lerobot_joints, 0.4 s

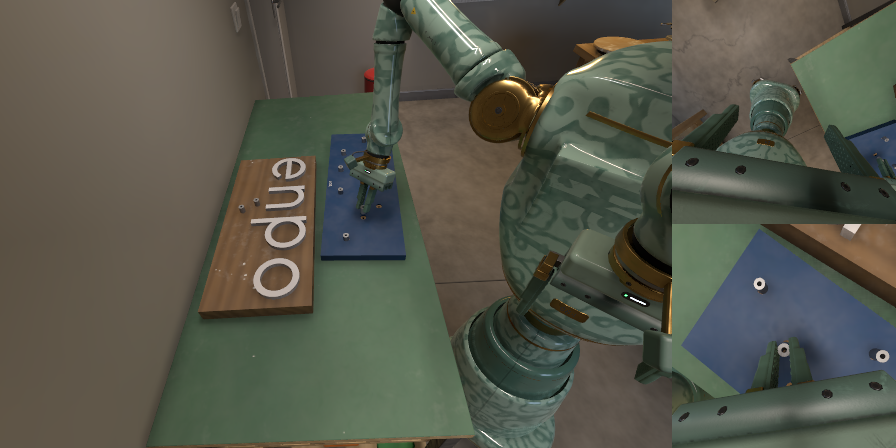R joints 30 126 -107 131 110 14 -36, 113 -507 65, 38 0 -92, -3 -100 -1, 14. L joints 125 11 -95 104 -93 102 -122, 348 -16 333, 0 0 -100, 0 -100 0, 110. Torso joints 381. Base. Camera 635 -99 698, -49 -49 -73, -66 75 -6
{"right_j1.pos": 29.9, "right_j2.pos": 125.7, "right_j3.pos": -106.9, "right_j4.pos": 131.4, "right_j5.pos": 110.2, "right_j6.pos": 14.3, "right_j7.pos": -36.3, "right_grip.pos": 13, "left_j1.pos": 125.1, "left_j2.pos": 10.9, "left_j3.pos": -94.7, "left_j4.pos": 103.6, "left_j5.pos": -92.7, "left_j6.pos": 102.0, "left_j7.pos": -121.6, "left_grip.pos": 100, "t1.pos": 380.6, "forward.pos": 0.0, "left.pos": 0.0, "turn_left.pos": 0.0}

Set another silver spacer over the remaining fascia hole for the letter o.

{"right_j1.pos": 33.3, "right_j2.pos": 125.8, "right_j3.pos": -108.5, "right_j4.pos": 130.5, "right_j5.pos": 108.1, "right_j6.pos": 11.5, "right_j7.pos": -33.3, "right_grip.pos": 0, "left_j1.pos": 125.1, "left_j2.pos": 10.8, "left_j3.pos": -94.7, "left_j4.pos": 103.7, "left_j5.pos": -92.7, "left_j6.pos": 102.0, "left_j7.pos": -121.5, "left_grip.pos": 100, "t1.pos": 380.6, "forward.pos": -0.1, "left.pos": 0.0, "turn_left.pos": 0.0}
